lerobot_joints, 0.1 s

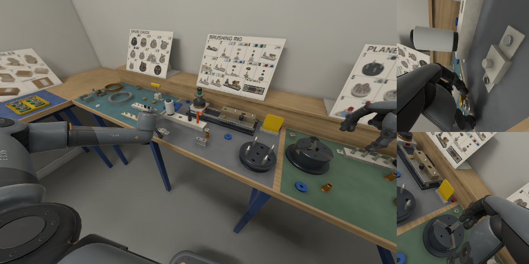R joints 84 117 -67 130 100 -59 28, 500 -340 1087, 0 0 -100, 99 17 0, 62, tips 17 7 124, 27 86 125, 6 86 125, -13 40 67. L joints 58 85 -85 107 13 -59 58, 631 443 878, 18 69 -71, -98 11 -14, 24, tips 16 -19 123, 26 -74 125, 6 -44 75, -13 -40 67. Torso joints 578. Base. Head 15 42. Camera 130 21 1339, 72 19 -67, 26 -97 0
{"right_j1.pos": 83.6, "right_j2.pos": 116.9, "right_j3.pos": -67.5, "right_j4.pos": 130.1, "right_j5.pos": 99.7, "right_j6.pos": -58.9, "right_j7.pos": 28.0, "right_grip.pos": 65, "right_thumb_x.pos": 17.0, "right_thumb_y.pos": 7.3, "right_thumb_z.pos": 123.8, "right_index_x.pos": 27.1, "right_index_y.pos": 86.1, "right_index_z.pos": 125.1, "right_middle_x.pos": 5.6, "right_middle_y.pos": 86.1, "right_middle_z.pos": 125.2, "right_ring_x.pos": -13.1, "right_ring_y.pos": 40.1, "right_ring_z.pos": 66.8, "left_j1.pos": 58.2, "left_j2.pos": 84.7, "left_j3.pos": -85.2, "left_j4.pos": 107.1, "left_j5.pos": 12.7, "left_j6.pos": -59.2, "left_j7.pos": 58.0, "left_grip.pos": 25, "left_thumb_x.pos": 16.2, "left_thumb_y.pos": -18.7, "left_thumb_z.pos": 123.3, "left_index_x.pos": 26.0, "left_index_y.pos": -74.1, "left_index_z.pos": 125.0, "left_middle_x.pos": 5.6, "left_middle_y.pos": -43.8, "left_middle_z.pos": 74.6, "left_ring_x.pos": -13.1, "left_ring_y.pos": -40.3, "left_ring_z.pos": 67.3, "t1.pos": 577.6, "forward.pos": 0.0, "left.pos": 0.0, "turn_left.pos": 0.0, "pan.pos": 15.0, "tilt.pos": 42.0}

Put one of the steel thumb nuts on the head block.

{"right_j1.pos": 83.6, "right_j2.pos": 116.8, "right_j3.pos": -67.5, "right_j4.pos": 130.0, "right_j5.pos": 99.7, "right_j6.pos": -59.0, "right_j7.pos": 28.1, "right_grip.pos": 65, "right_thumb_x.pos": 16.9, "right_thumb_y.pos": 7.4, "right_thumb_z.pos": 123.8, "right_index_x.pos": 27.2, "right_index_y.pos": 86.5, "right_index_z.pos": 125.0, "right_middle_x.pos": 5.6, "right_middle_y.pos": 86.3, "right_middle_z.pos": 125.2, "right_ring_x.pos": -13.1, "right_ring_y.pos": 40.1, "right_ring_z.pos": 66.9, "left_j1.pos": 58.2, "left_j2.pos": 84.7, "left_j3.pos": -85.3, "left_j4.pos": 107.0, "left_j5.pos": 12.6, "left_j6.pos": -59.0, "left_j7.pos": 58.1, "left_grip.pos": 22, "left_thumb_x.pos": 17.0, "left_thumb_y.pos": -21.7, "left_thumb_z.pos": 123.3, "left_index_x.pos": 26.0, "left_index_y.pos": -71.1, "left_index_z.pos": 125.0, "left_middle_x.pos": 5.6, "left_middle_y.pos": -43.8, "left_middle_z.pos": 74.5, "left_ring_x.pos": -13.1, "left_ring_y.pos": -40.4, "left_ring_z.pos": 67.3, "t1.pos": 577.5, "forward.pos": -0.1, "left.pos": 0.0, "turn_left.pos": 0.0, "pan.pos": 15.0, "tilt.pos": 42.0}
